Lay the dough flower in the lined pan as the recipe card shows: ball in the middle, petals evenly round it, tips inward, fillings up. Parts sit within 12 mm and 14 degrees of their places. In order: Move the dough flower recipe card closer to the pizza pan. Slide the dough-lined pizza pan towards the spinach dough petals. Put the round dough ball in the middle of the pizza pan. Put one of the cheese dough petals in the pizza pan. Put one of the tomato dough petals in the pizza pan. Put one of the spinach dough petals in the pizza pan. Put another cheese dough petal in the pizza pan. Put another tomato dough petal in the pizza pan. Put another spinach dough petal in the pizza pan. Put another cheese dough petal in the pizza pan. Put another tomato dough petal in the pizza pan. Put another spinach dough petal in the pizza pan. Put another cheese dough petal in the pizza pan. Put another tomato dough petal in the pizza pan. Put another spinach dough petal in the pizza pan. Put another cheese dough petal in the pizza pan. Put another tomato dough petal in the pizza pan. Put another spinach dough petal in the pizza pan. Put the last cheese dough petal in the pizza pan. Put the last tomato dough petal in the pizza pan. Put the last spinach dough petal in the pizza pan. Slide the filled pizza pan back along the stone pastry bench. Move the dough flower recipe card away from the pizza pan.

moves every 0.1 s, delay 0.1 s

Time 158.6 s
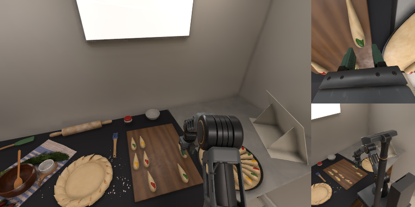C533 R544674385500600500597500523044e542570319

R495500504
hold
hold
hold
hold
R501506500500499500500
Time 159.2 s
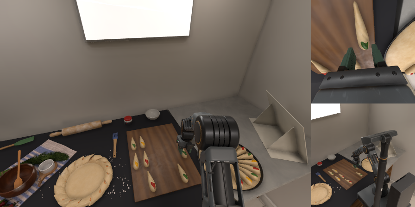C533 R542674386500600500597500524044e541572320

R502512501
R502519502501499500500
R501521501
R501519500
R500512500
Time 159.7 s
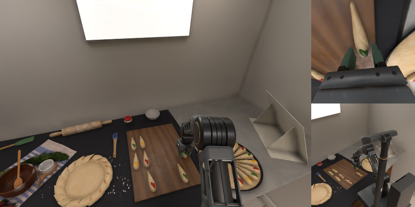C533 R543682387500600500597500525044e541575323

R500506500
hold
hold
R500499500500500500482
hold
R500500500
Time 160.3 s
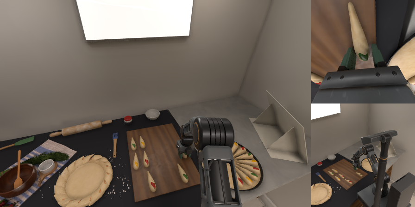C533 R543684387500600501597500525044e541577324

hold
hold
hold
hold
hold
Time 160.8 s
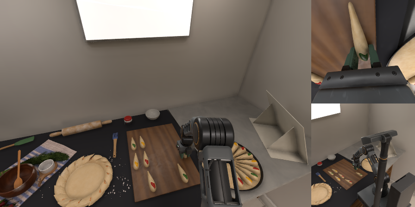C533 R543684387500600501597500525029e541577324

hold
hold
R500493500
R501484499
R505472496500502500500
R513467490500504500500
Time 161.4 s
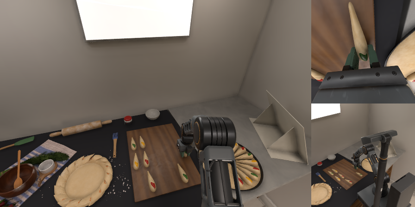C533 R544680386500600501597500525027e541575323

R528476479500510500500
R543491468499515500500
R550501463499518501500
R551503462500518500500
R550504461500518500500
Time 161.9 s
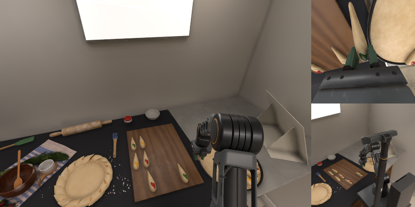C533 R562673373499600500600501502027e549565313

R550504461499518500500
R549504463499517500500
R547503465499516499500
R539502470499514499500
R530502477500511499500
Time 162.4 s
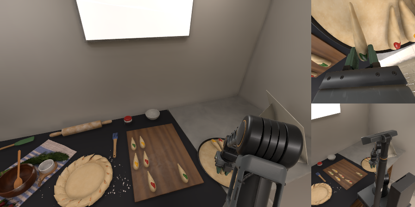C533 R586674355499600500597501474027e561561304

R520502485500507499500
R511501491500504500500
R505500497
hold
R500500500499500499500
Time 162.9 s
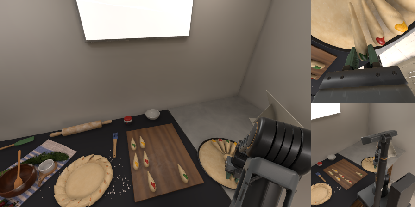C533 R595675348499600500593501462027e565561301

R500500500
R500500500500500500500
hold
hold
hold
R499505501
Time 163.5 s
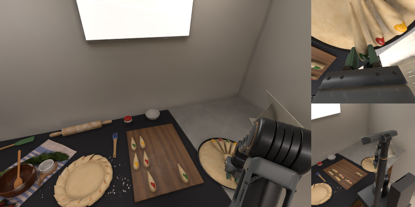C533 R595675348500600500593500462027e565561301

R498511501
R498517501
R499520500
R500517500
R500511500501500499507
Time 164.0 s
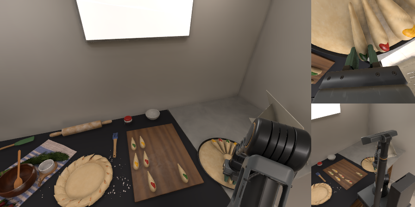C533 R595682348500600499593500462027e567564304

R500505500
R499501500500500500500
R500500500
hold
hold
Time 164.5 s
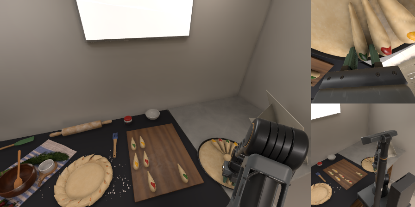C533 R595685348500600500593500462034e568566306

hold
hold
R500492500
R499482501
R492471502500499500500
R481466503500498500510
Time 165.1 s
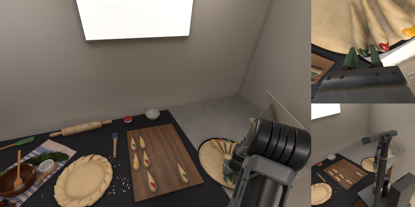C533 R594680348500600500593500462034e567564304

R462476506500495500500
R445491510500493500500
R437500512500492500500
R436502512500492500500
R436502511500492501500
